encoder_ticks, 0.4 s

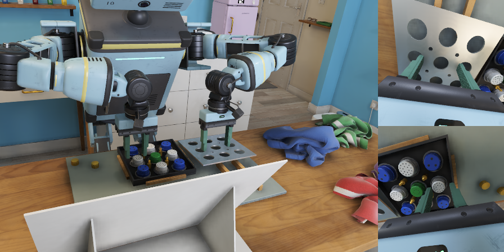R joints 129 29 -101 116 -87 81 -94, 426 -86 56, 0 -1 -100, 1 -100 1, 40. L joints 133 45 -110 126 84 -75 82, 436 180 43, 11 0 -99, 2 -100 0, 77. Torso joints 348. Base. Camera 1213 -309 557, -80 40 -44, 41 91 8
3512,2373,898,3369,1057,2969,978,40,3564,2560,802,3477,3006,1195,2977,77,348,0,0,2048

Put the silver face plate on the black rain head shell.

3539,2559,900,3508,1063,2995,932,37,3595,2506,831,3433,3113,1162,2962,64,350,0,0,2048
